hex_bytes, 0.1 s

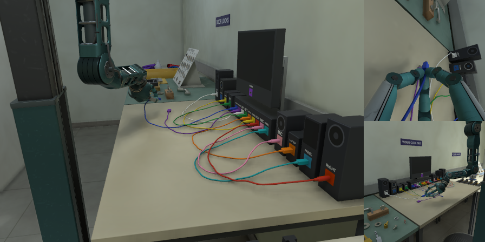R -138 277 1247, 45 46 76, 86 -46 -23, 1, tips 0 -9 153, 9 5 154, -6 4 152. Base. Camera 1210, -1 30 95, 100 3 0

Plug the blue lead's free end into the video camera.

8158858BD7487C9829FFF800800800800800800800800800800800800
